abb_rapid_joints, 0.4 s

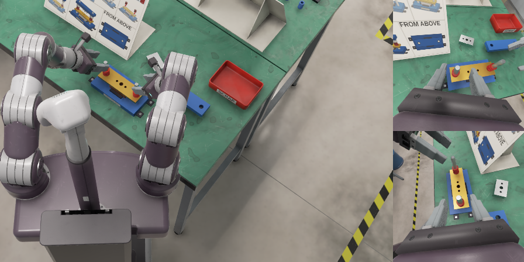R joints 15 16 56 93 98 39 22, 462 -150 160, 45 53 -72, 77 -64 1, 54. L joints -8 46 18 92 106 35 32, 556 -3 160, 39 -60 -70, -84 -54 0, 54. Torso joints 829. Base. Camera -513 -107 1802, 43 -12 -89, -6 -99 11
T_ROB_R: MoveAbsJ [14.7,15.6,55.6,93.1,98.4,39.2,22.0], vmax, fine, tool0;
T_ROB_R: g_MoveTo 54.4;
T_ROB_L: MoveAbsJ [-7.9,45.7,18.4,92.4,105.7,34.5,31.8], vmax, fine, tool0;
T_ROB_L: g_MoveTo 54.3;
Set_torso [828.6];
Set_base [0.0,0.0,0.0];

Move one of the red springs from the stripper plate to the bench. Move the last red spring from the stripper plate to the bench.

T_ROB_R: MoveAbsJ [13.9,17.2,56.3,91.3,99.9,39.1,21.0], vmax, fine, tool0;
T_ROB_L: MoveAbsJ [-8.3,47.5,18.5,90.7,106.3,34.4,31.4], vmax, fine, tool0;
